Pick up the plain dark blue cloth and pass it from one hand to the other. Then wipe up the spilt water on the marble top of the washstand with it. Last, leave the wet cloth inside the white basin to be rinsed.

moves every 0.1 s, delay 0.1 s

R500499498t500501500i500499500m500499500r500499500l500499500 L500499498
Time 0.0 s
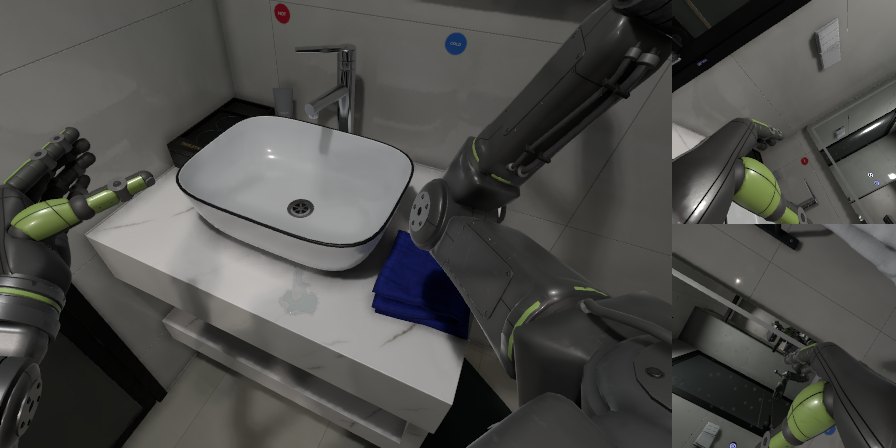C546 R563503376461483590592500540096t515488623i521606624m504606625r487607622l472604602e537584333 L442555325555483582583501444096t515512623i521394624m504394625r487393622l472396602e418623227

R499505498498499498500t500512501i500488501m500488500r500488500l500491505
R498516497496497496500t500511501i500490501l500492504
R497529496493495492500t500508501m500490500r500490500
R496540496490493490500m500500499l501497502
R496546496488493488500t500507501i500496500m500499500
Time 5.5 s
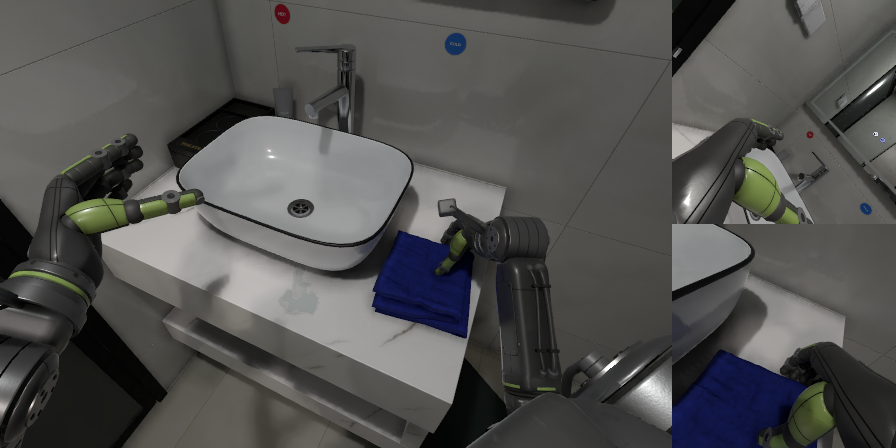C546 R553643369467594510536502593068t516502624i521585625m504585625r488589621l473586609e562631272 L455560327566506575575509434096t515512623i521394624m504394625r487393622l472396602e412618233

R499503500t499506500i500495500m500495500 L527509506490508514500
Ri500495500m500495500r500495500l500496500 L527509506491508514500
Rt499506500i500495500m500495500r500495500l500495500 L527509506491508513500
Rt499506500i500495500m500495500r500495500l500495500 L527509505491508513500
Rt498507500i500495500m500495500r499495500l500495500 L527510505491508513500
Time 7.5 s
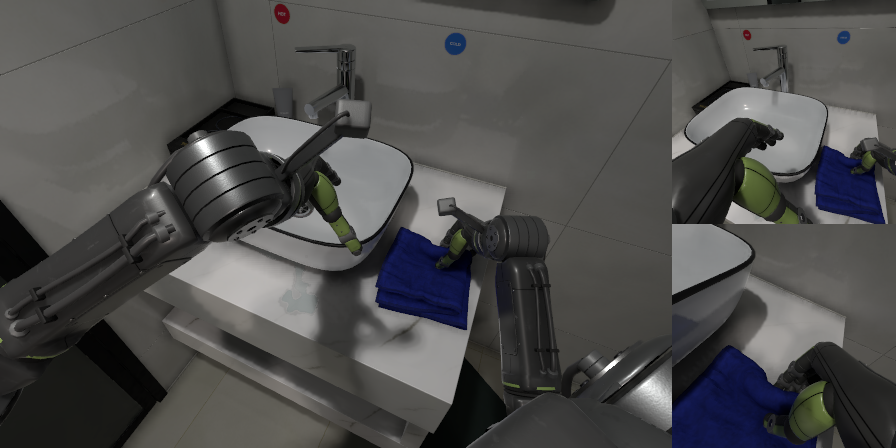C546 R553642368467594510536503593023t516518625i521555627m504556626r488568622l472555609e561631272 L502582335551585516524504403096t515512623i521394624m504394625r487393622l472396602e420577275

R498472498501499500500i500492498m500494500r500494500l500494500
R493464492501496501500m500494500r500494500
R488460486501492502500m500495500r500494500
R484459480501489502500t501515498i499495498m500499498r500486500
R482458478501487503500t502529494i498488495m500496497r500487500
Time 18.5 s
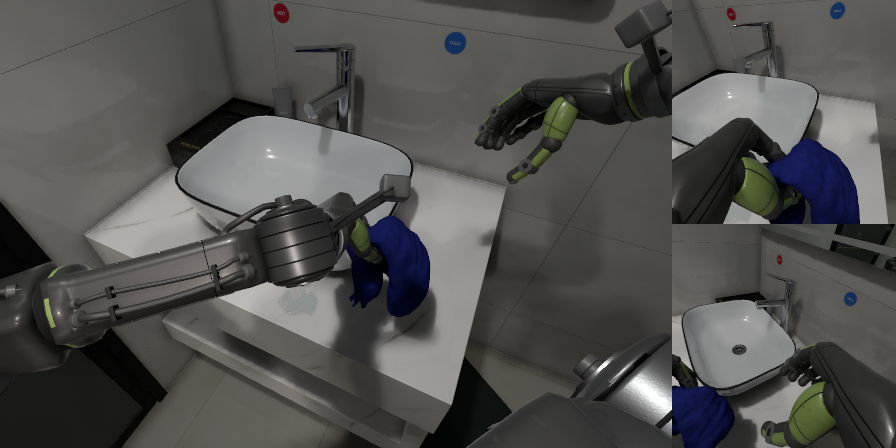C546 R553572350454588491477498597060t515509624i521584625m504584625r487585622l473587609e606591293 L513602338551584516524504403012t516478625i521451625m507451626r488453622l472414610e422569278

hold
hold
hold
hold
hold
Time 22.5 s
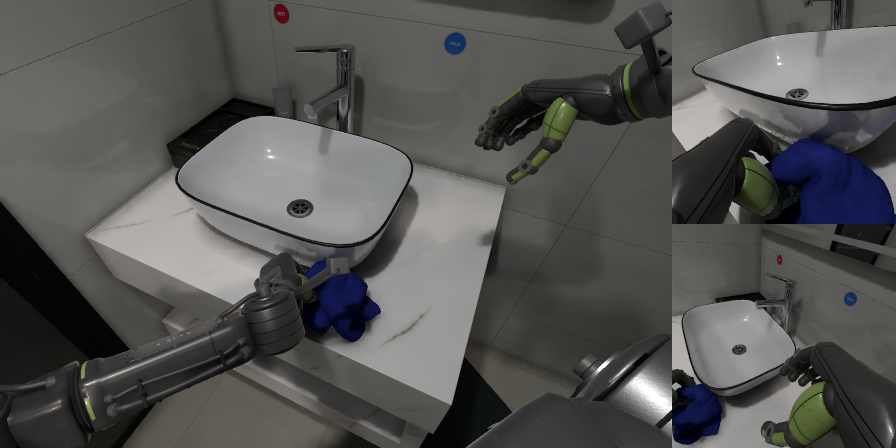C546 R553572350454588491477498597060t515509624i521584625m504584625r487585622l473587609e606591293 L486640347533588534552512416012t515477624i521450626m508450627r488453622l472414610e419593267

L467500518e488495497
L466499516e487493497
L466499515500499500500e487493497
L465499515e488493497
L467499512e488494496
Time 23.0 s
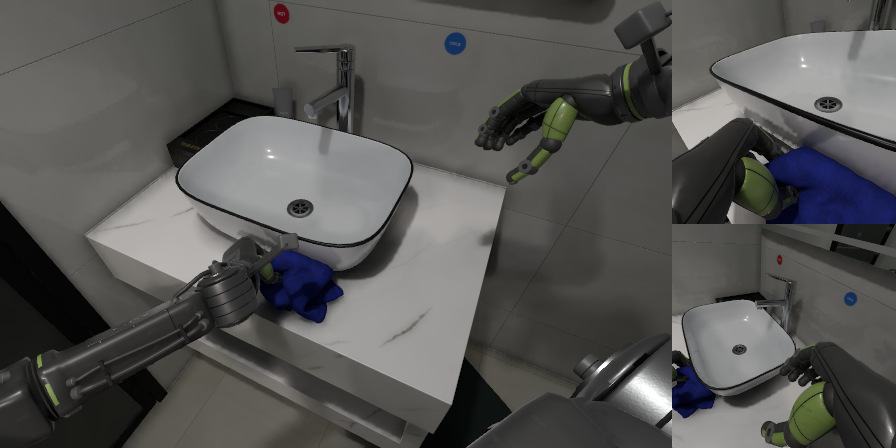C546 R553572350454588491477498597060t515509624i521584625m504584625r487585622l473587609e606591293 L468640357534587535556512418012t514477624i521450626m508450627r488453622l472414610e412590265

L472499497e483496490
L482499481
L497499473501500501500
L514500471500501501500
L526500476500502501500e504507499
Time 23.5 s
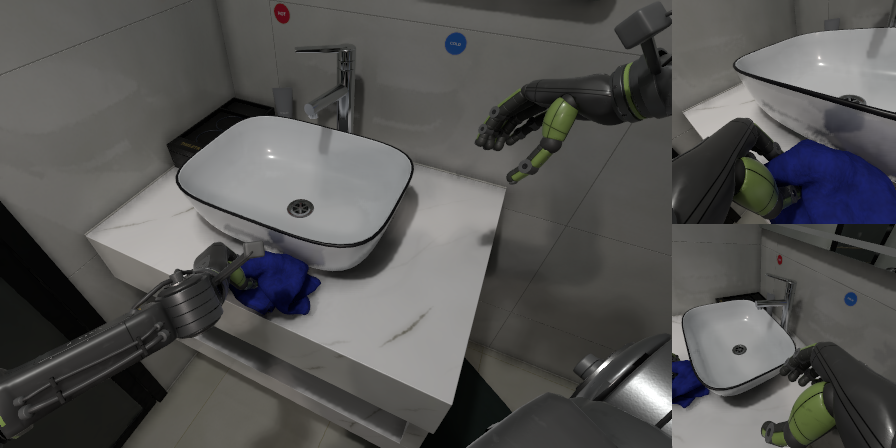C546 R553572350454588491477498597060t515509624i521584625m504584625r487585622l473587609e607592293 L460640351533587536556513418012t515477624i521450626m508450627r488453622l472414610e404589260

L532500481500502501500e511506505
L535500484500502501500e515506507
L534499484500502501500e517507508
L534500484500502501500e518507508
L532500486500502501500
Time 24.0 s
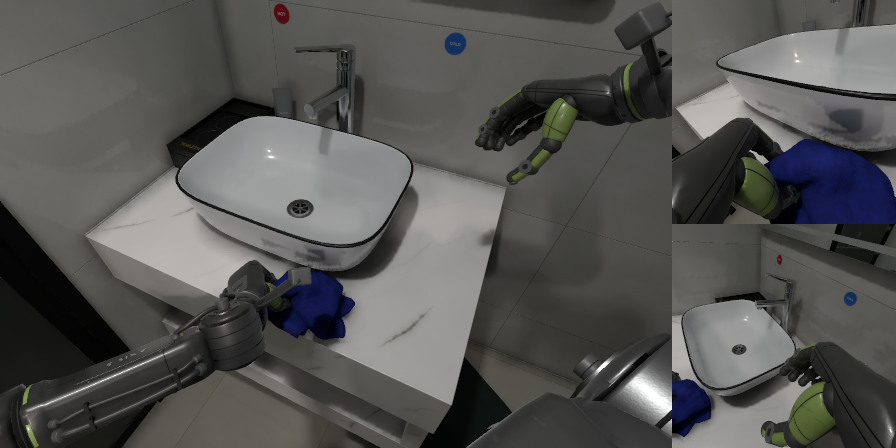C546 R553572350454588491477498597060t515509624i521584625m504584625r487585622l473587609e606592293 L477640342533588534552513416012t515477624i521450626m508450627r488453622l472414610e409593261

L530499494500500500500
L523500504500498499500
L506499517500497498500
L488499525500496498500e505495506
L475499524e494491503
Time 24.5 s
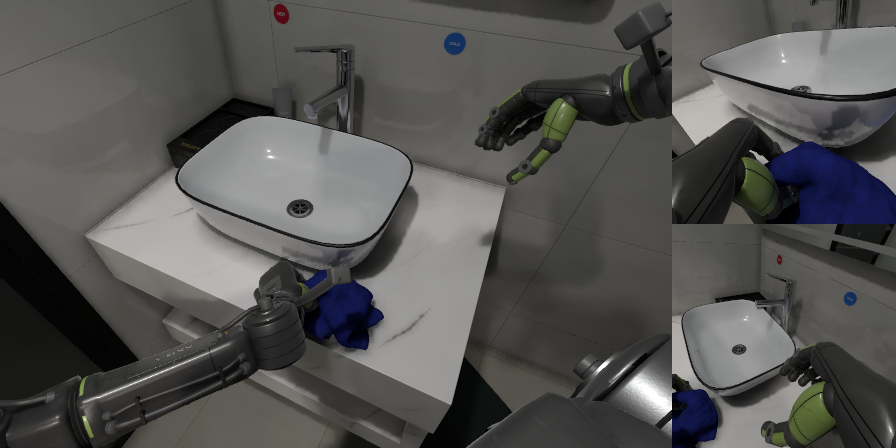C546 R553572350453588491477498597060t515509624i521584625m504584625r487585622l473587609e606592293 L486640344534588535554512417012t515477624i521450626m508450627r488453622l472414610e418596265

L468499520e487491499
L465499517e485492497
L465499516500500501500e486491497
L466499516500501501500e488491498
L467499516e489492498
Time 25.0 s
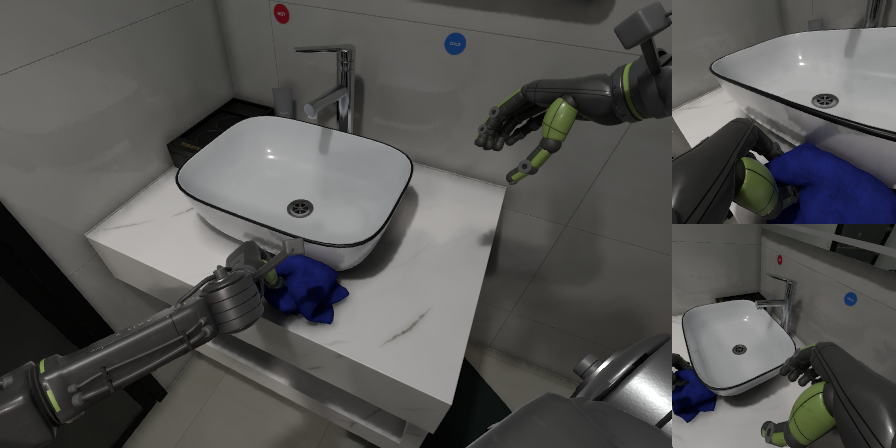C546 R553572350454588491477498597060t515509624i521584625m504584625r487585622l473587609e606592293 L470640354533588535555512417012t514477624i521450626m508450627r488453622l472414610e412591265

L466499517500500500500e490492499
L466499517e492491500
L466498516500500501500
L467498515
L467499516499500500500
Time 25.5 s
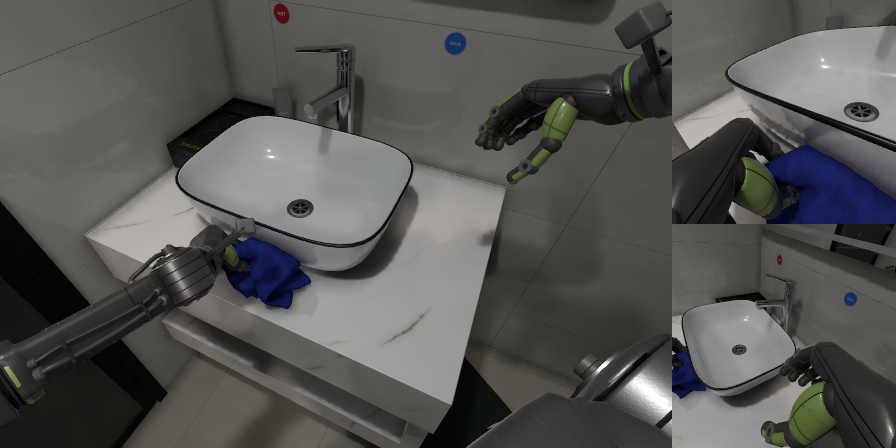C546 R553572350454588491477498597060t515509624i521584625m504584625r487585622l473587609e606591293 L452640364533588533554511417012t514477624i521450626m508450627r488453622l472414610e407586264

L469499515
L481499509
L493499502
L499498499501500501500
L500499499
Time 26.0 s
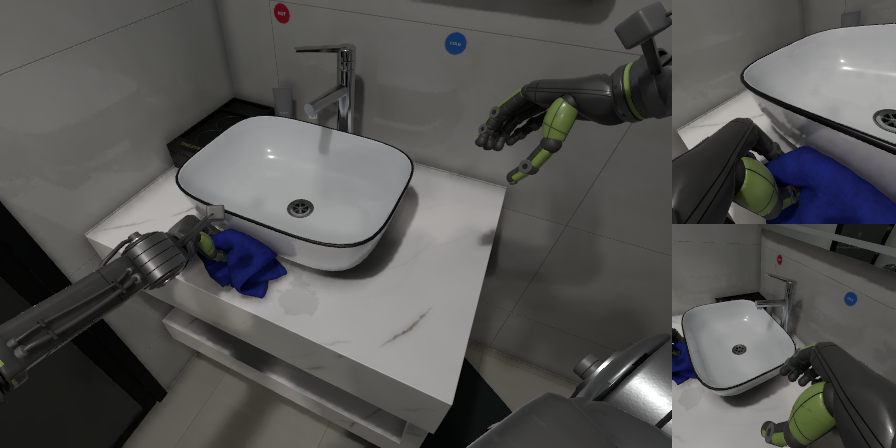C546 R553572350454588491477498597060t515509624i521584625m504584625r487585622l473587609e606592293 L442640369533588532554510416012t514477624i521450626m508450627r488453622l472414610e406583265

hold
L499498498
L496488495501502501500
L493476491502503502500e483485494
L489462486503505504500
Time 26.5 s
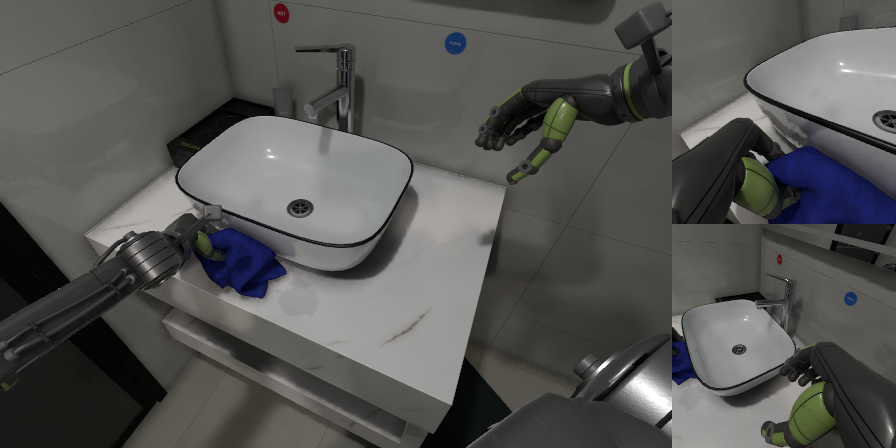C546 R553572350454588491477498597060t515509624i521584625m504584625r487585622l473587609e606592293 L441637368533589533552512416012t515477624i521450626m508450627r488453622l472414610e405583264

L488453483504507505500
L492448486505507506500
L499446490505508506500e484470494
L505445495505508506500e489467498
L509445499505508507500e495468502
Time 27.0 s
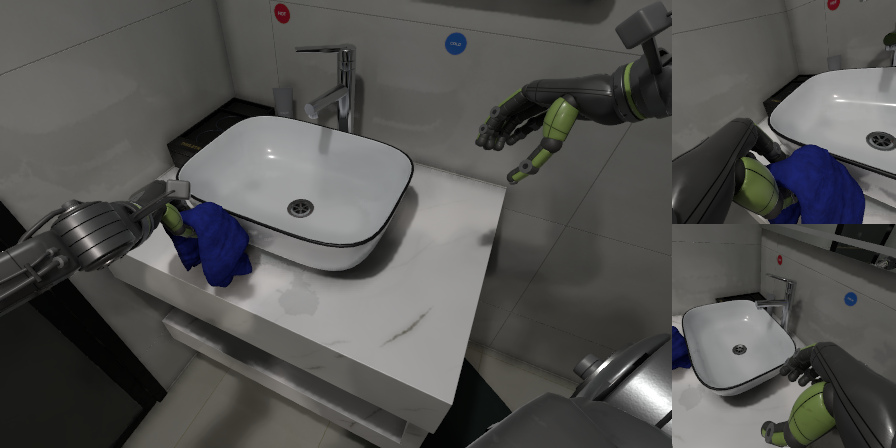C546 R554572350454588491477498597060t515509624i521584625m504584625r487585622l473587609e607592293 L438611362528589536540524411012t515477625i521450626m508450627r488453622l472414610e393570258

L514447502505509507500e500470505
L519449505506509507500e504471507
L526454512506509507500
L532461518506509507500
L537473524505508506500
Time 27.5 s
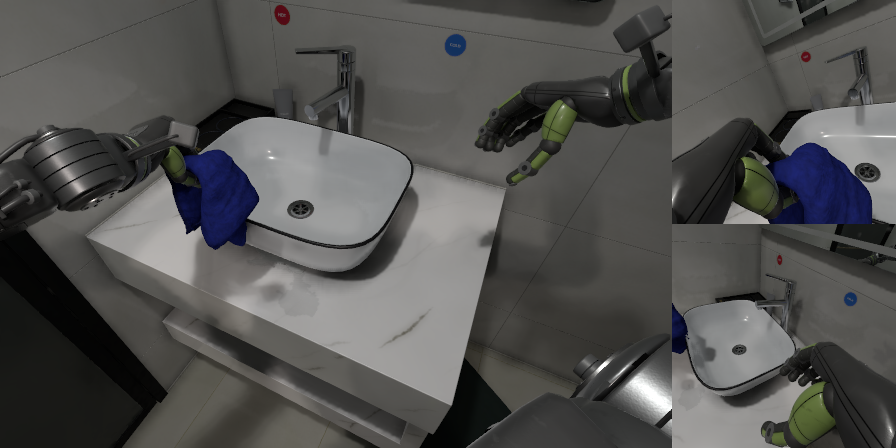C546 R554573350454588491477498597060t515509624i521584625m504584625r487585622l473587609e606592293 L448586366522588541521537410012t516477625i521450626m508450627r488453622l472414610e394555261

L540481528505507506500
L542486529505507505500e540492528
L543488530505507505500e543492525
L543491530505506505500e547495523
L541495529505506505500e550500522
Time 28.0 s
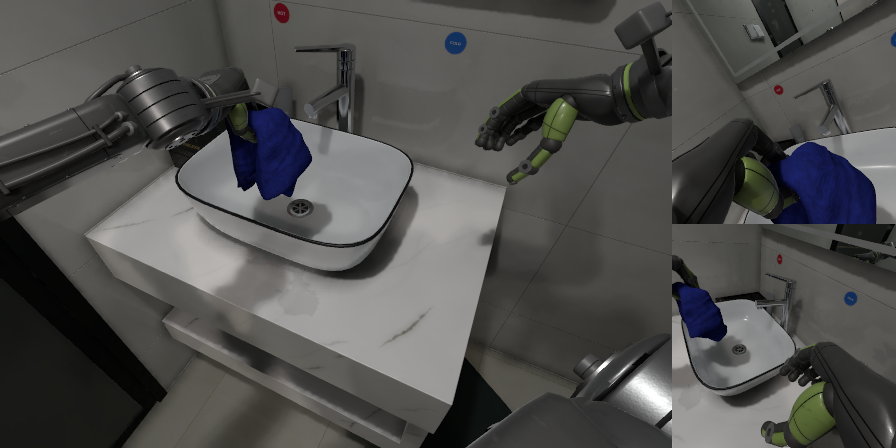C546 R553572350454588491477498597060t515509624i521584625m504584625r487585622l473587609e606592293 L470577382519587545505545411012t516477625i521450626m508450627r488453622l472414610e412548275

L531513522504505504500e540511515
L520533515503503502500e529522510
L508548507e518531506
L502552501501500500500
L499554498e508542498
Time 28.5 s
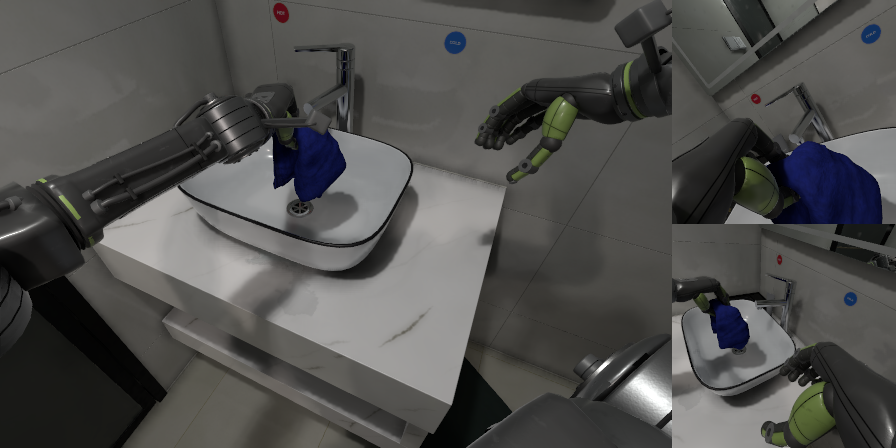C546 R553572350454588491477498597060t515509624i521584625m504584625r487585622l473587609e606591293 L482591391517586548497549413012t517477625i521450626m508450627r488453622l472414610e430554282

L500552498
L499554498
L499552498
L500543498
L500531498
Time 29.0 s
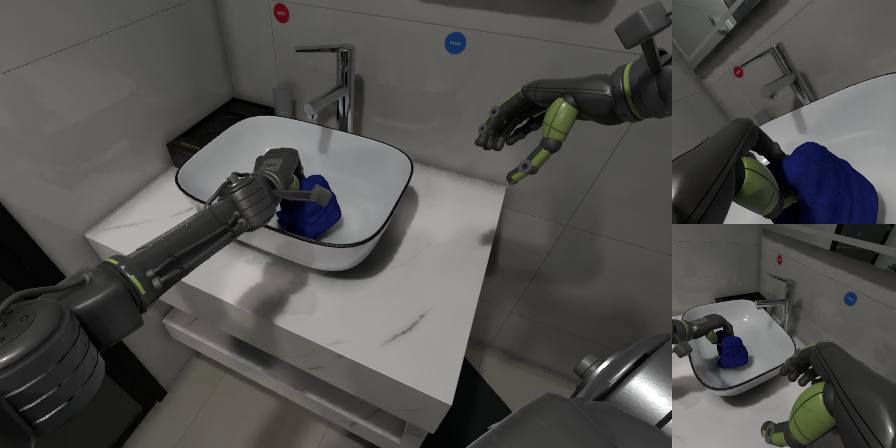C546 R553572350454588491477498597060t515509624i521584625m504584625r487585622l473587609e606591293 L482620391517586548497549413012t517477625i521450626m508450627r488453622l472414610e436575280

L499516499
hold
hold
hold
hold
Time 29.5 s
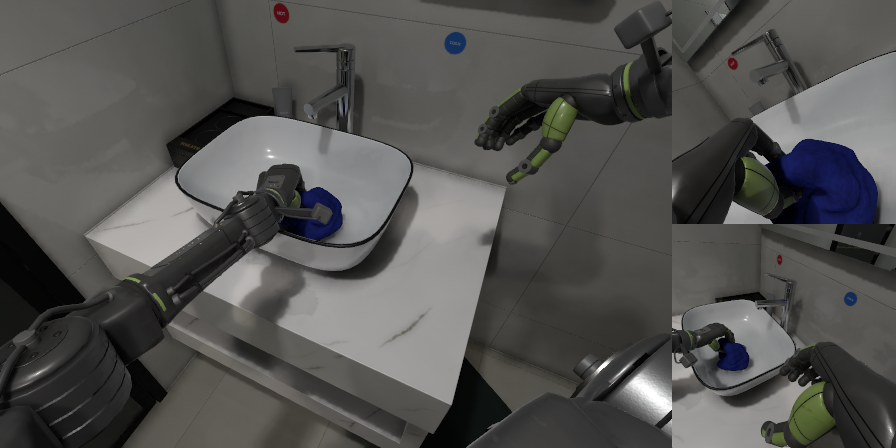C546 R553572350454588491477498597060t515509624i521584625m504584625r487585622l473587609e606591293 L482627391517586548497550413012t517477625i521450626m508450627r488453622l472414610e440581279

Lt502463487i497521490
Lt501473492i499510495m497504496r499493501l500502500
Lt499491498i500490500m497488499r499479502l500504500
Lt498505500i499479501m498475499r499470501l500503500
L500499498t498509500i499477499m498481499r500478500l500504499
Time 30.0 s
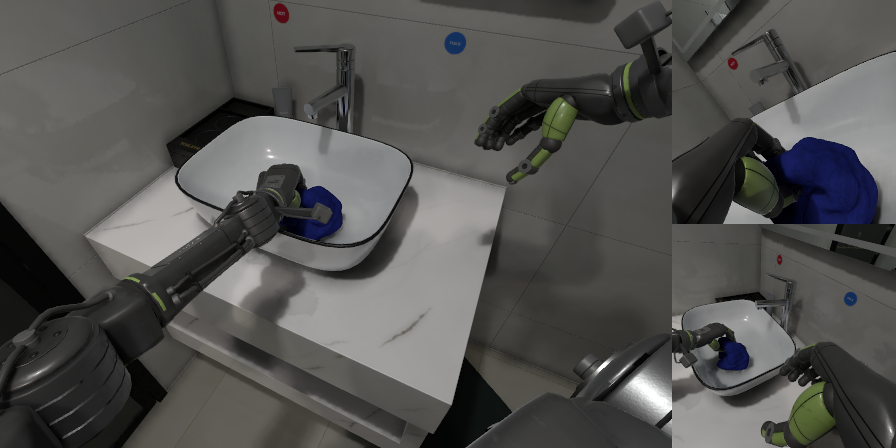C546 R553572350454588491477498597060t515509624i521584625m504584625r487585622l473587609e606591293 L482627391517586548497550413018t516475624i522442627m505442627r487441623l472417610e440581279

Lt499511500i498481497m499484497r501492498
Lt500506500i499490498m499492498r501496498
Lt500501500i500497500m500496500
L499497498t500504500i501497501m500495501r500492500l500496500
L498488497t500511500i501490501m500489501r500486500l501490500
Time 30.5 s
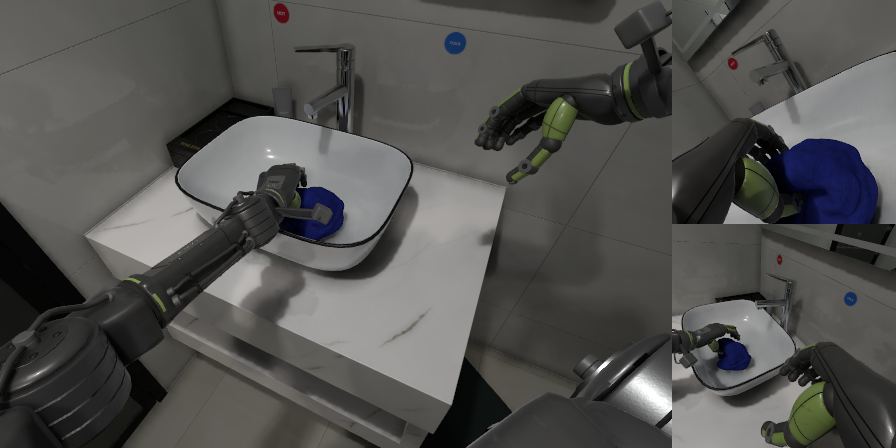C546 R553572350454588491477498597060t515509624i521584625m504584625r487585622l473587609e606591293 L482627391517586548497550413048t515484624i521421625m504422625r488423621l472420609e440581279

L497477495i500490500
L496465492e477480503
L496457490
L496454490
L496454490l500499500
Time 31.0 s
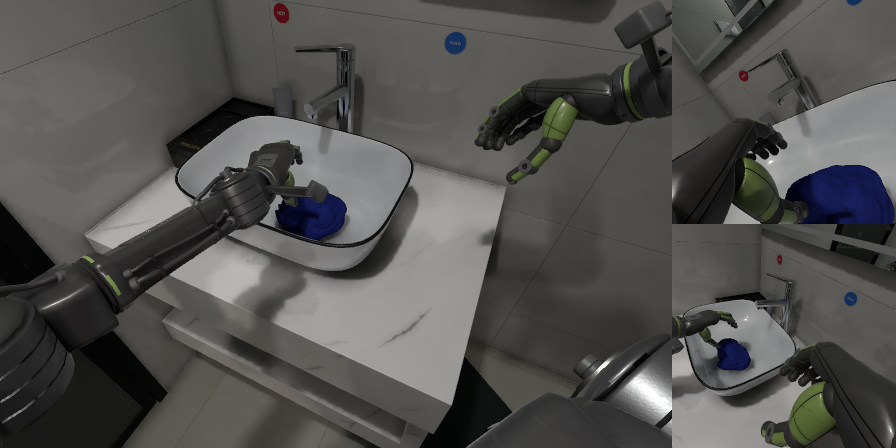C546 R553572350454588491477498597060t515509624i521584625m504584625r487585622l473587609e606591293 L480611388517586549497550413069t515495624i521411625m504411626r488410621l473410609e430574280

L496453490
L496455490l499499500e485471499
L496462491
L497472493l500499500
L499484496
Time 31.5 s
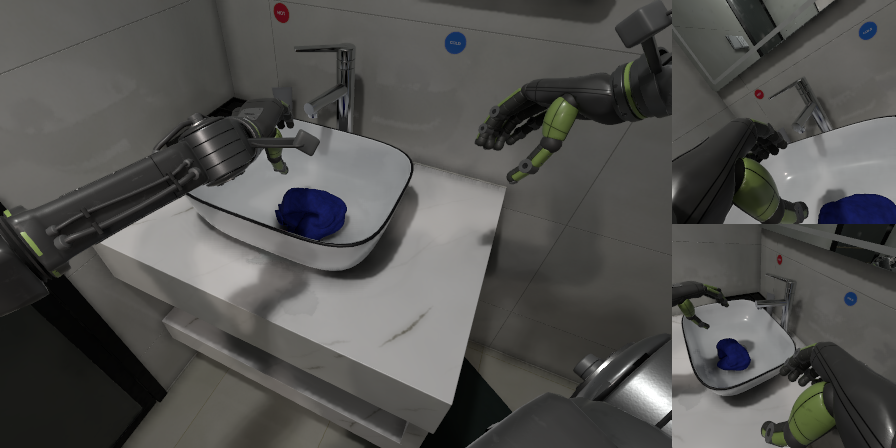C546 R553572350454588491477498597060t515509624i521584625m504584625r487585622l473587609e606591293 L478589384517586549497550413070t515496624i521411625m504411626r488410621l472409609e421560279

hold
hold
hold
L502507499499501501500t500506500i500494500m500494500r500495500l499494498
L504516500498501502500t500516499i500483499m500483500r500487500l499487494
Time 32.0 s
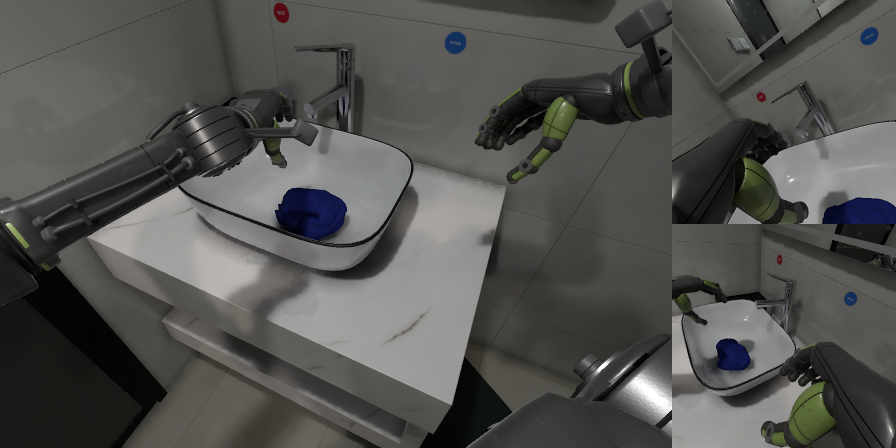C546 R553572350454588491477498597060t515509624i521584625m504584625r487585622l473587609e606591293 L478587383517586548497550413070t515496624i521411625m504411626r488410621l473409609e420558279

L507526502497501502500
L508532503496502503500t500511498l500491495
L509536502495502504500r500494500e520510505
L509535502496502504500e521509505
L508534502497502503500e521516503
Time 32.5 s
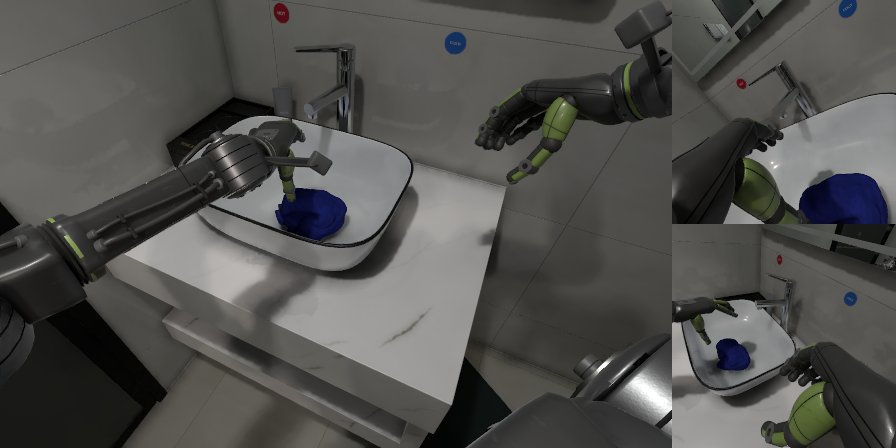C546 R553572350454588491477498597060t515509624i521584625m504584625r487585622l473587609e606592293 L482604385514590541492543410096t515512623i521394624m504394626r488395622l473399604e427563281

L506534501497501502500e520522501
L503531500e516522499
L501529499
L499527498500500500500
L500524498
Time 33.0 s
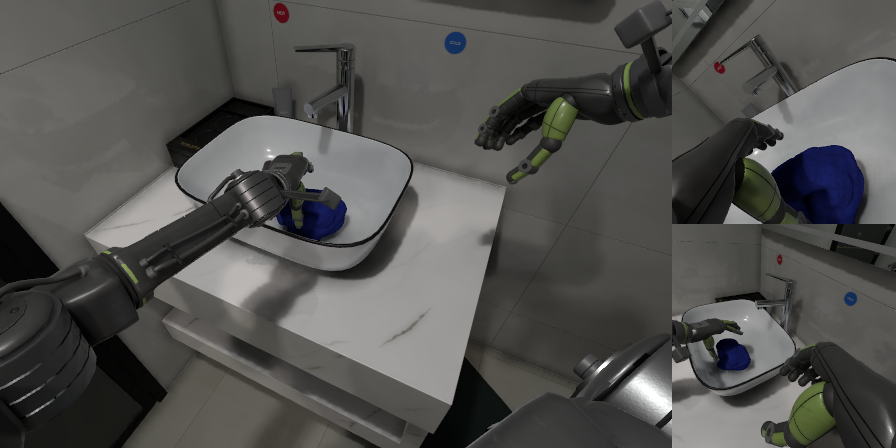C546 R553572350454588491477498597060t515509624i521584625m504584625r487585622l473587609e606591293 L485622386512592538489539409096t515513623i521394624m504394626r488393622l473399604e435573281

L499520499
L500514499
L500507498
hold
hold
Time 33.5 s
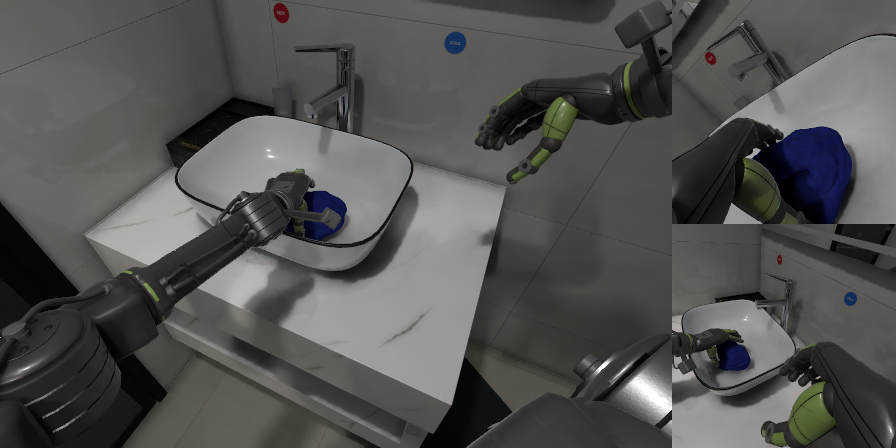C546 R553572350454588491477498597060t515509624i521584625m504584625r487585622l473587609e606591293 L485630385512592538489539409096t515513623i521394624m504394626r488393622l473399604e438579280

Lt500489502i500505502m500504500r500505500l499505503
hold
Lm500504500l499505503
Lt500494500i500505500m500504500r500504500l500505502
Lt500495500m500504500r500505500l500504502
